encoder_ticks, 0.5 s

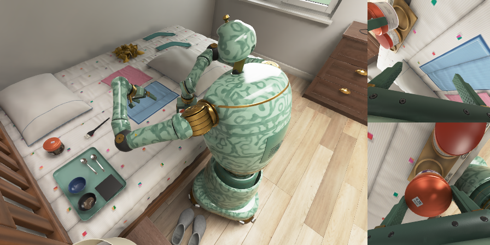R joints 112 -5 -102 108 116 -94 1, 369 87 136, 1 0 -100, -63 -78 0, 88. L joints 72 52 -41 98 132 -106 22, 567 229 199, 0 -59 -81, 75 54 -40, 110. Torso joints 125. Base. Camera -158 587 923, 48 -44 -76, -65 -76 2
3328,1986,893,3278,3367,980,2058,88,2862,2642,1585,3166,3553,841,2299,110,125,0,0,2048

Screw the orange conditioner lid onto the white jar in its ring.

3294,1975,868,3277,3325,994,2052,65,3064,2709,1375,3310,3414,694,2875,110,125,0,0,2048
